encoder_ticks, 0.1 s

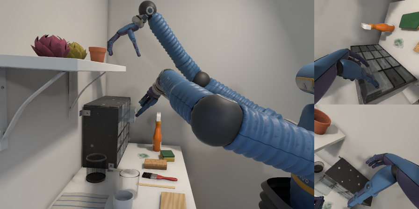R joints 126 33 -68 61 74 -101 25, 853 -328 1394, 0 0 -100, 100 0 0, 116, tips 15 -27 139, 23 111 142, 6 111 142, -11 111 137. L joints 117 10 -85 91 75 -55 -13, 764 -265 1117, 65 0 -76, 0 100 0, 35, tips 14 -4 144, 15 -74 142, 7 -35 71, -9 -33 61. Torso joints 229. Camera 671 797 1315, 1 -99 -14, -100 -2 6
3485,2427,1277,2744,2895,904,2330,116,15,-27,139,23,111,142,6,111,142,-11,111,137,3375,2163,1079,3081,2903,1427,1902,35,14,-4,144,15,-74,142,7,-35,71,-9,-33,61,229

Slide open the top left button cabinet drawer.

3484,2427,1277,2744,2895,904,2330,116,15,-27,139,23,111,142,6,111,142,-11,111,137,3385,2171,1079,3128,2890,1416,1950,20,16,-17,146,16,-56,138,6,-35,68,-9,-34,59,230
